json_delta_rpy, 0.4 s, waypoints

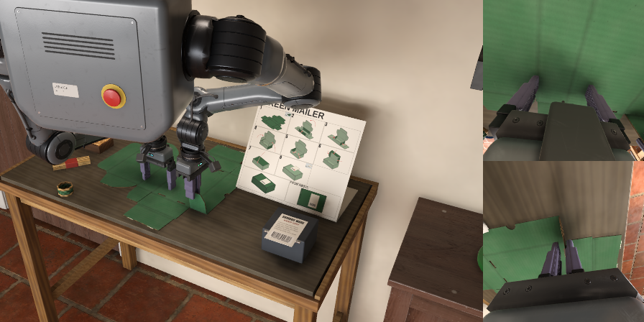R 308 -55 78, 1 4 -100, -95 30 0, 14. L 409 94 30, 2 0 -100, -30 -95 0, 94. Base. Camera -844 -468 927, 83 19 -52, 24 -97 2

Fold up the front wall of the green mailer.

{"right": {"position": {"x": -0.7, "y": -4.1, "z": 16.1}, "rotation": {"roll": 0.7, "pitch": -0.2, "yaw": 0.7}}, "left": {"position": {"x": -1.2, "y": -0.7, "z": -1.4}, "rotation": {"roll": 0.1, "pitch": 0.5, "yaw": -0.1}}, "base": {"forward": 0.1, "left": 0.0, "turn_left": 0.0}}
